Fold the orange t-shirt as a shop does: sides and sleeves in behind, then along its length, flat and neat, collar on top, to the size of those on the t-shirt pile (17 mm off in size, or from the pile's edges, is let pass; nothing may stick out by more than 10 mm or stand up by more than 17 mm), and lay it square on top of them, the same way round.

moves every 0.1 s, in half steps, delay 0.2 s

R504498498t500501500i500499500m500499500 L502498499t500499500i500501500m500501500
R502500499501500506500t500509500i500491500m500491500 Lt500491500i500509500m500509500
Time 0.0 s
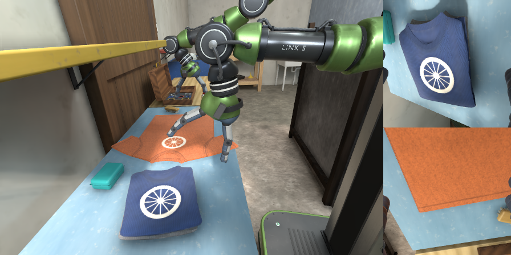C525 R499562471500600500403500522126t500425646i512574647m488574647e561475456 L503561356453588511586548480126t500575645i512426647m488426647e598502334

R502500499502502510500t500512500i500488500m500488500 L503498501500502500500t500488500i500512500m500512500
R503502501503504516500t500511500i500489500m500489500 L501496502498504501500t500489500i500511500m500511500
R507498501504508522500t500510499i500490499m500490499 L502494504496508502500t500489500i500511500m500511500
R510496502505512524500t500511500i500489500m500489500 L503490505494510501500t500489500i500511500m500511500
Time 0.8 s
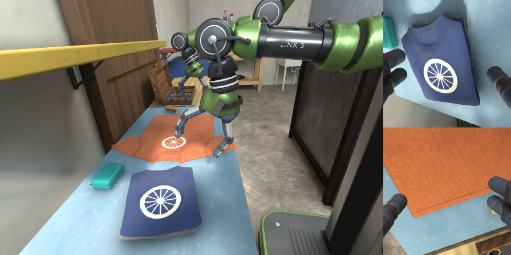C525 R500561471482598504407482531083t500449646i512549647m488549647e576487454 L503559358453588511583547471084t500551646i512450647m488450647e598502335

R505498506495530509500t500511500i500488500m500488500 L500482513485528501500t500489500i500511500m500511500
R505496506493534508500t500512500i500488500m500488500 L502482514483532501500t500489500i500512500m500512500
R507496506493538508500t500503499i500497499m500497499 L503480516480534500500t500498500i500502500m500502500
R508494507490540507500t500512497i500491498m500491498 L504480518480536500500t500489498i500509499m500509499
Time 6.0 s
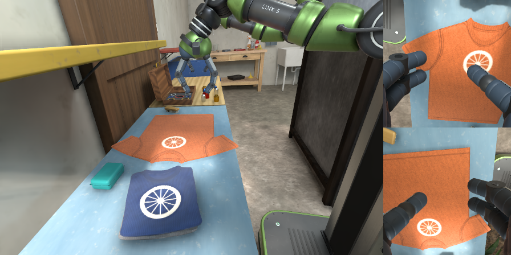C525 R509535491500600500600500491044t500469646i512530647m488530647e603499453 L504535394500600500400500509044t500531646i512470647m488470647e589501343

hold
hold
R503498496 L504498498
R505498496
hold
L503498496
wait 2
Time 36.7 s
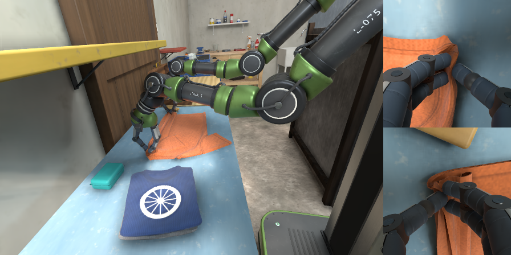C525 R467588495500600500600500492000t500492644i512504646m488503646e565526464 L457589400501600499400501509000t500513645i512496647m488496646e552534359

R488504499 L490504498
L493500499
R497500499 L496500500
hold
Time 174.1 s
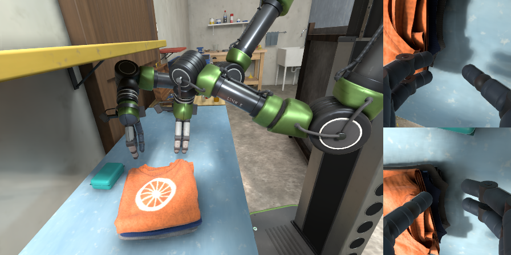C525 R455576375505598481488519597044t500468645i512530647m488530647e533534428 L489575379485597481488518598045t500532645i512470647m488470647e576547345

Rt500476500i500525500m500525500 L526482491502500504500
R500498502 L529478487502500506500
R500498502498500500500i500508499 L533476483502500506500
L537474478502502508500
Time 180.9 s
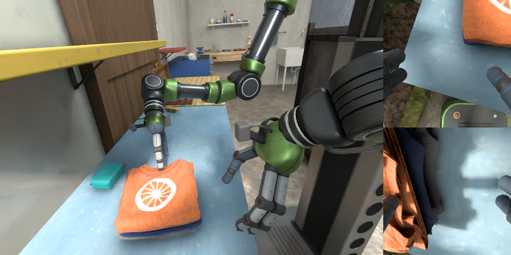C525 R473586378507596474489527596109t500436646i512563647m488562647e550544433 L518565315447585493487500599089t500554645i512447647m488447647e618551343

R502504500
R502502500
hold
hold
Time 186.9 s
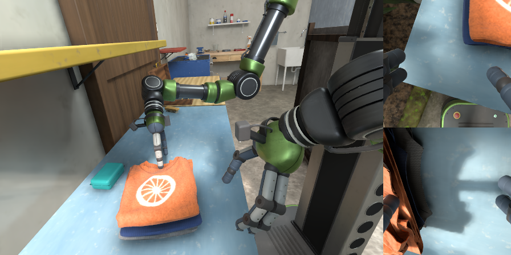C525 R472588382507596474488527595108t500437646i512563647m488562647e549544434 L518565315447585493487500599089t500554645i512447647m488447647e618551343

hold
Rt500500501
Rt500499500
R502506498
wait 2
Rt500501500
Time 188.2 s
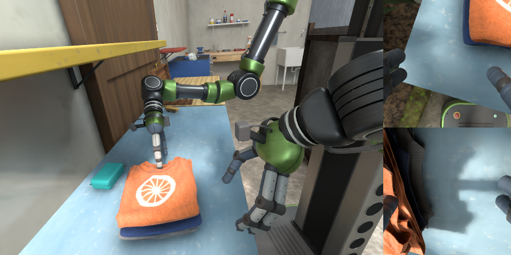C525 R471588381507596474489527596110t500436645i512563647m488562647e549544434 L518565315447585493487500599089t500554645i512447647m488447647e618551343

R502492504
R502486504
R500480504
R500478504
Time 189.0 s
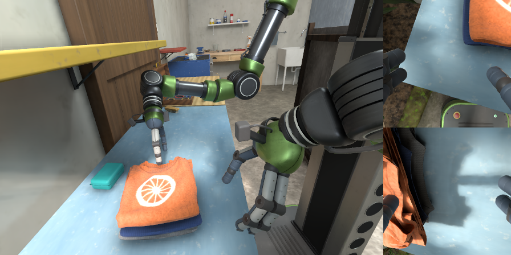C525 R471583383507597475489525596109t500436645i512563647m488562647e549544435 L518565315447585493487500599089t500554645i512447647m488447647e618551343

R493480528
R491482532
R490486536
R488488537
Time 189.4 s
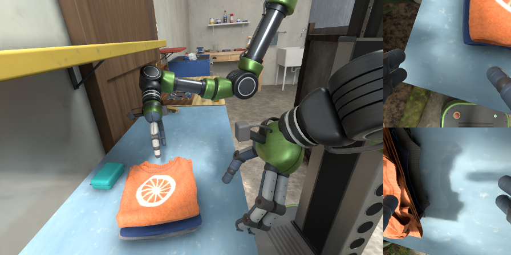C525 R470579388507597475489525596110t500435645i512563647m488562647e548544436 L518565315447585493487500599089t500554645i512447647m488447647e618551343

R489490534
R491494530
R495496522
R497498516
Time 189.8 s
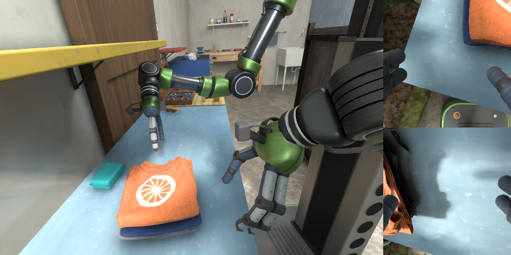C525 R468578394507597475489525596110t500435645i512563647m488562647e546543438 L518565315447585493487500599089t500554645i512447647m488447647e618551343

hold
hold
hold
R504498504t500496500i500505500m500505500 Lt500504500i500496500m500496500
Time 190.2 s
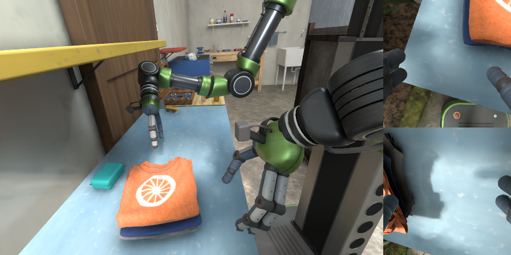C525 R467578396507597475489525596110t500435645i512563647m488562647e546543438 L518565315447585493487500599089t500554645i512447647m488447647e618551343

R506498506t500490500i500511500m500512500 L502496500t500513500i500488500m500488500
R510498512498500502500 L502494500t500520500i500480500m500480500
R513496517496502504500t500494500i500506500 L502492500t500515501
R519496525496502506500 L502490500t500508500
R523494533496502508500 L504488502t500503500i500497500m500497500
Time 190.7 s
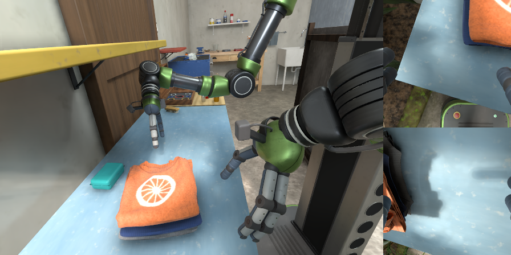C525 R468577397506596474489526596126t500426645i512574646m488574647e547544439 L518564315447585493487500599126t500572646i512429647m488429647e617551343

R530494539494502508500 L504486502
R534492545492504510500 L504484500
R538490548492504510500 L502482500
R544490550493504512500 L502482500
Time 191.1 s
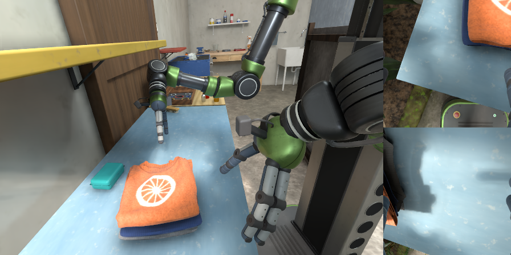C525 R472576404500596471489529595126t500425645i512574647m488574647e555547442 L519562315447585493488500599126t500575646i512426647m488426647e617551343

R546486548493504512500 L502482500
R548484546493504512500 L504482500
R548482542493504512500 L504480500
R550480540493504512500 L504478500
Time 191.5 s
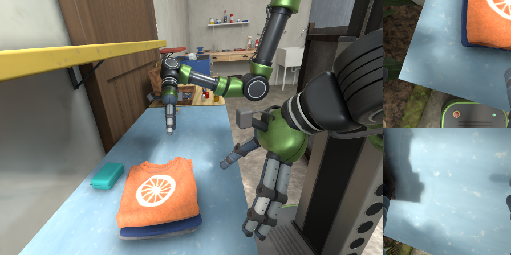C525 R480574412492594467490532594126t500425645i512574647m488574647e566550444 L519559315447585493487500599126t500575646i512426647m488426647e615551342

R552476538492504510500 L502478500
R552472536492504510500 L502480500
R549466534492504510500 L502480500
R547464532493504512500 L504482500
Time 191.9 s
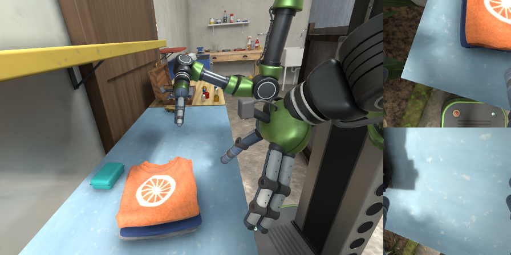C525 R488570419485591462490536593126t500425645i512574647m488574647e576552445 L519556315447585493487500599126t500575646i512426647m488426647e614551341

R543462528493504512500 L504482500
R541462526495504512500 L504484500
R537464520494504510500 L502484500
R531466517494504508500 L502486500
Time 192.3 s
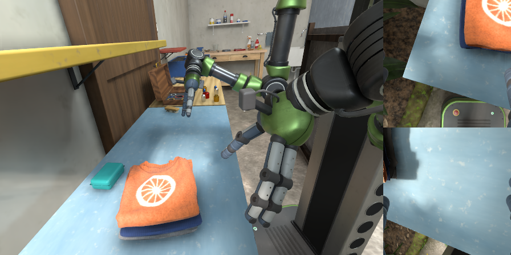C525 R496564424477588459489540591126t500425645i512574647m488574647e585552444 L519553315447585493488500599126t500575646i512426647m488426647e612552340

R525472513494502506500 L502488500
R520478511496502504500 L502490500
R516486509 L502492500
R510490506498500502500
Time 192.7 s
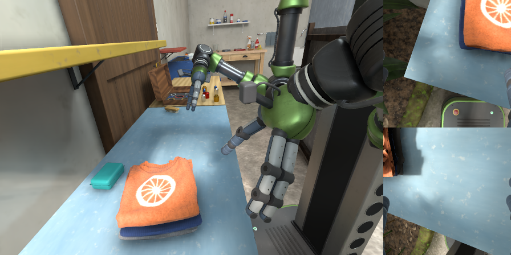C525 R500559427472586457489542590126t500425645i512574647m488574647e589552443 L519551314447585493487500599126t500575646i512426647m488426647e611552339

hold
hold
hold
hold
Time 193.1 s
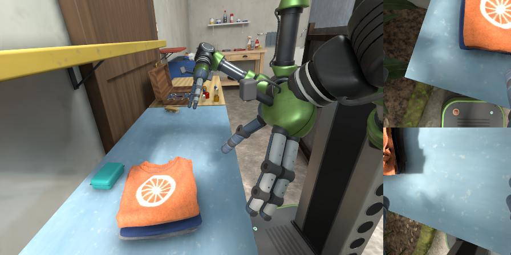C525 R501557427471585456489543590126t500425645i512574647m488574647e590552442 L519550314447585493487500599126t500575646i512426647m488426647e611552339

hold
hold
hold
hold
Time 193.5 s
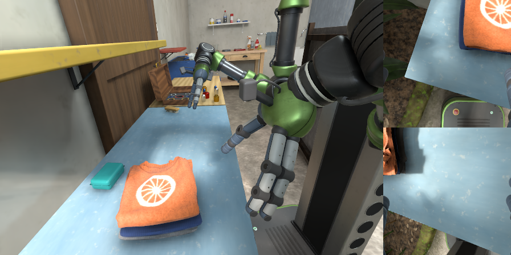C525 R501557427471585456489543590126t500425645i512574647m488574647e590552442 L519550314447585493487500599126t500575646i512426647m488426647e611552339

hold
hold
hold
hold
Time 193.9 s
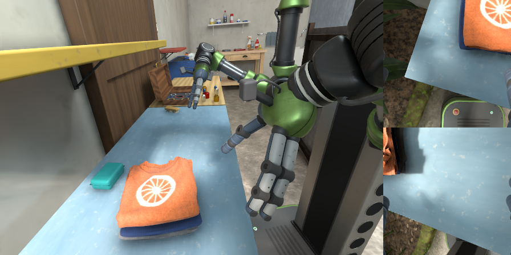C525 R501557427471585456489543590126t500425645i512574647m488574647e590552442 L519550314447585493487500599126t500575646i512426647m488426647e611552339

done
